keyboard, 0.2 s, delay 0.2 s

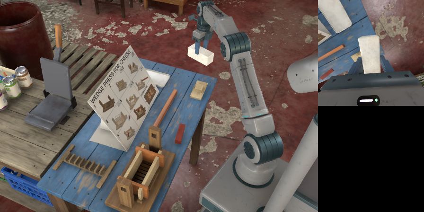R 216 885 1292, 0 100 0, 71 0 70, 55. Base. Camera 1888, 0 71 70, 100 0 0

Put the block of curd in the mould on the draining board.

> a13 r6 s46 e4 x8
